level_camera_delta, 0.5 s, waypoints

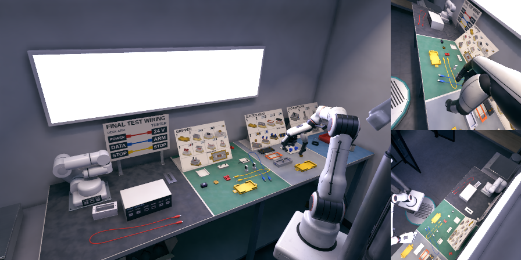R 634 705 1212, -2 99 -11, -96 1 27, 42, tips 22 20 175, 22 106 168, 9 62 105, -14 57 94, -30 56 85. Base. Camera 921, 1 42 91, 100 -2 0

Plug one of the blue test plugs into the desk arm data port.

R411608531494472502478t502517479i502485489m500500500r500500501l500500500 B500500500
